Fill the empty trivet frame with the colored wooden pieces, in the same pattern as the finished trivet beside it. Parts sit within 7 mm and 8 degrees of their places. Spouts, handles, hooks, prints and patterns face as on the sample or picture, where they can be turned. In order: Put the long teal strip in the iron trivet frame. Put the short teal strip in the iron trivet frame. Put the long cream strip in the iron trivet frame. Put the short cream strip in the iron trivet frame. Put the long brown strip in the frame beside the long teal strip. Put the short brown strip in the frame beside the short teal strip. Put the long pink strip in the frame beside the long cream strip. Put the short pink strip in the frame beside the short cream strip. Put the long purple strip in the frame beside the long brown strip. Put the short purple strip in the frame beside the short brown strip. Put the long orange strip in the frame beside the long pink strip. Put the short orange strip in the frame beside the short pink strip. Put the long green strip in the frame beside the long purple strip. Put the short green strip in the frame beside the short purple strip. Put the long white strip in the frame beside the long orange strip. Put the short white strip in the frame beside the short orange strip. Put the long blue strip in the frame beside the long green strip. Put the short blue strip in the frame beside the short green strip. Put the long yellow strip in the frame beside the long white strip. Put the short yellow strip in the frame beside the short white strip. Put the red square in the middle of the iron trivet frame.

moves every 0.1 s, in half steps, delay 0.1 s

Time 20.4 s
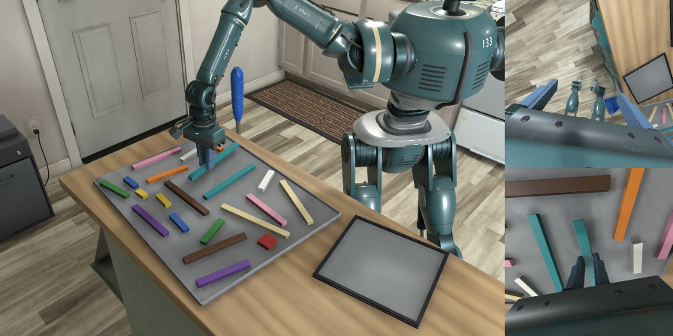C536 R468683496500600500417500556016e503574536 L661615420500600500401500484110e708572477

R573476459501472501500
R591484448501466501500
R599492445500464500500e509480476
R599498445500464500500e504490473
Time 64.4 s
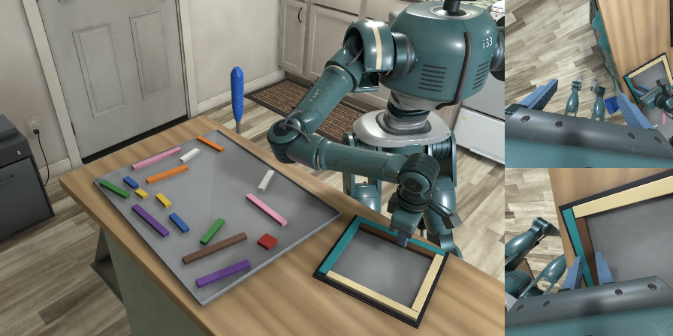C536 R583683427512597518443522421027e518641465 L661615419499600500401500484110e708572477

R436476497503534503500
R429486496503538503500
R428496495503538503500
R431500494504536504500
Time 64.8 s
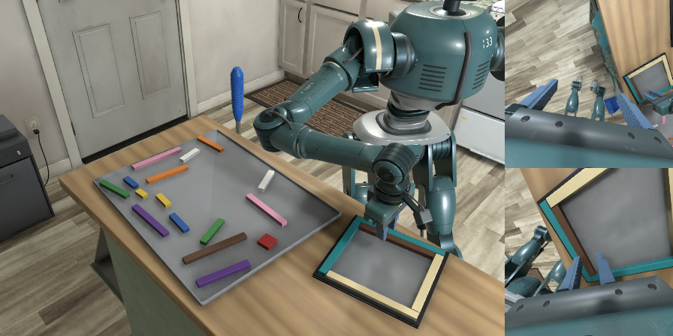C536 R572679426515597517427522436027e511637470 L661615420499600500401500484110e708572477

R431500494504536504500
R431500494502536504500
R428500495502536504500
R428500495502536504500
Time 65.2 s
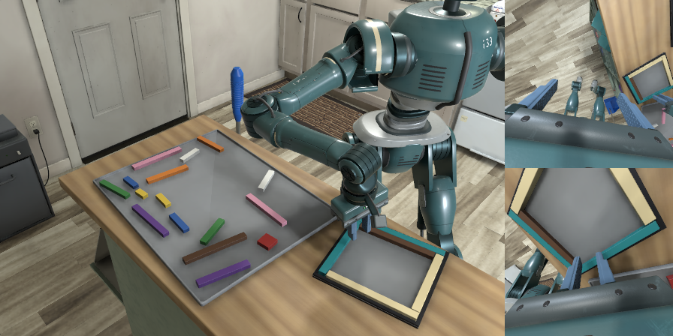C536 R555679425517598514410521461027e502632480 L661615419499600500401500484110e708572477

R428502495503536506500
R429500493503536506500
R429500493502538504500
R431500494500536506500
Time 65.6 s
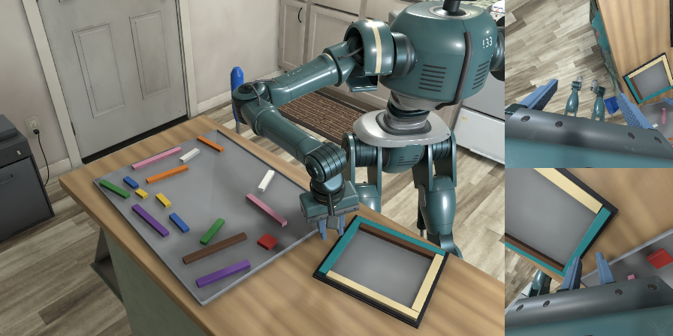C536 R539679424517598512403519488027e498628487 L661615419499600500401500484110e708572477

R431500494502536507500
R428500495502536507500
R428500495500536506500
R428500495500536506500
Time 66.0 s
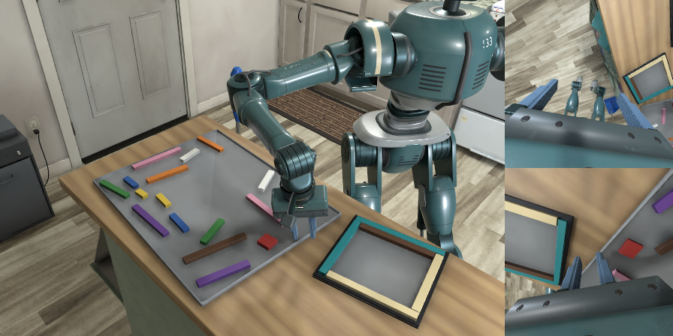C536 R526679423516598509402515511027e496625491 L661615419499600500401500484110e708572477

R428500495502536507500
R426500493500536508500
R429500493500536508500
R428500495500536508500
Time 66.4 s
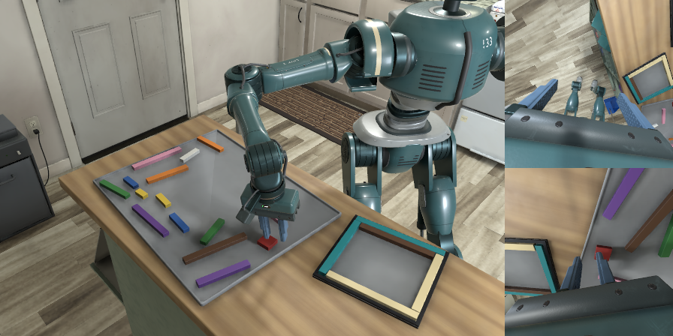C536 R508679422512599505409509541027e494621494 L661615419499600500401500484110e708572477

R428500495499536507500
R426500493499536507500
R426502493500536508500
R428506495500536508500
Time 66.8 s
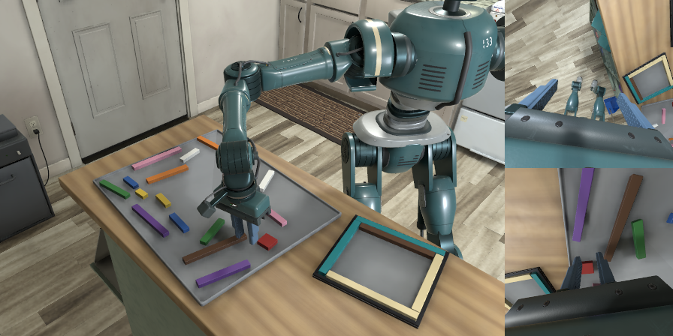C536 R492679421508600502423505564027e494621495 L661615420499600500401500484110e708572477

R428512495499536510500
R432516496499532510500
R440516496499528507500
R457512495500522506500
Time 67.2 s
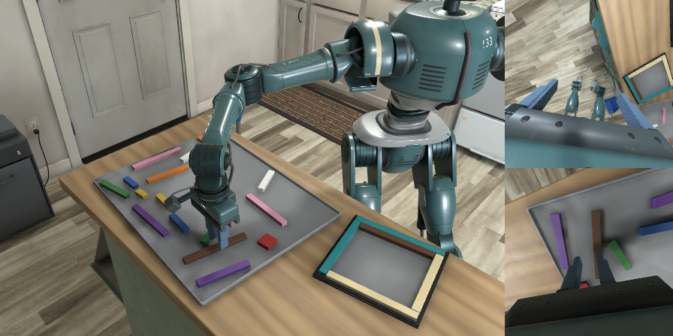C536 R478682420502600501441501581027e495623493 L661615420499600500401500484110e708572477

R472508498499514504500
R487504499
hold
hold
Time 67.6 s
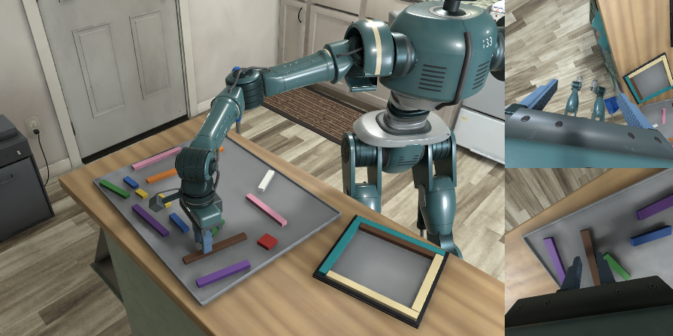C536 R472683420500600500448500586027e495624492 L661615419499600500401500484110e708572477

R500500500
hold
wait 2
R499512501500502500500
R499524504
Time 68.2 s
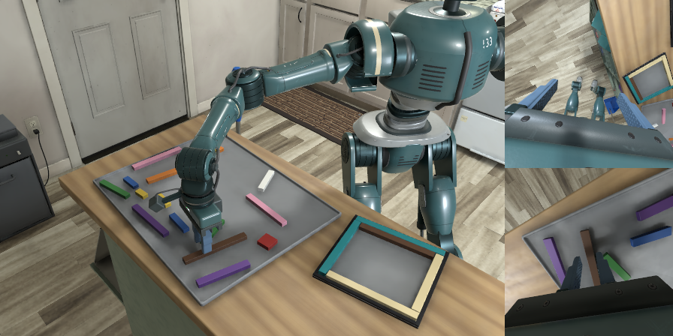C536 R472684420500600500449500586027e495624492 L661615420499600500401500484110e708572477

R500528503
R500522500
R500512500
hold
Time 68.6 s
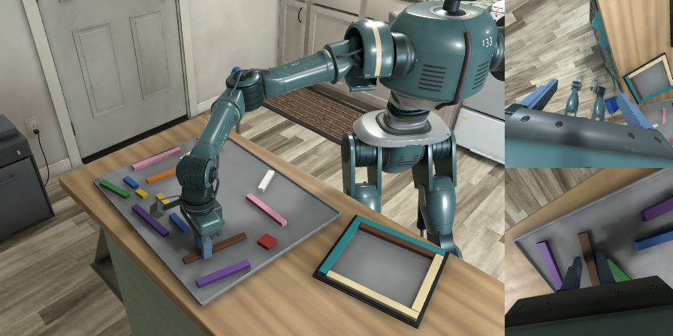C536 R472689420500600500449500586027e495625492 L661615419499600500401500484110e708572477

hold
R500500500500500500483
hold
hold
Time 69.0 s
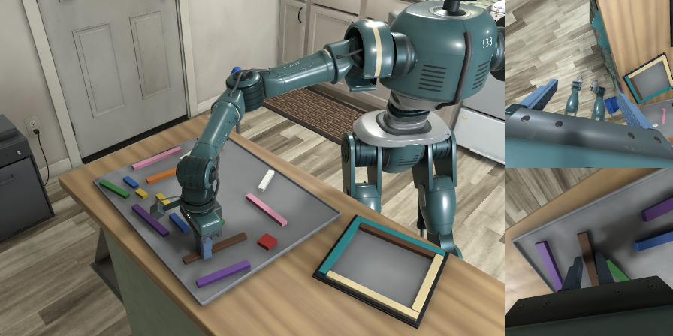C536 R472689421500600500449500586017e495625492 L661615420499600500401500484110e708572477

hold
hold
R500500500500500500494
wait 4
R500486500
R506470500
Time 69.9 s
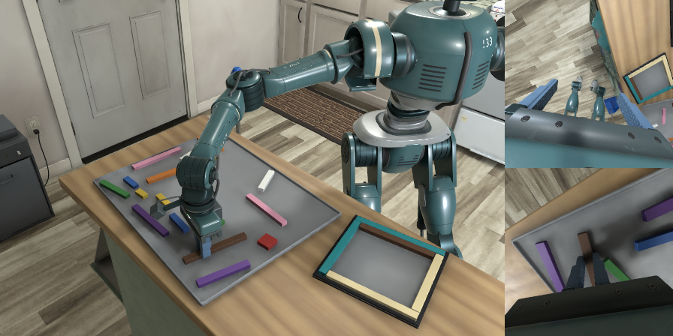C536 R472688421500600500449500586016e495625492 L661615419500600500401500484110e708572477

R525462499501496501500
R552466497503492503500
R579472495506486503500
R599478495507482504500
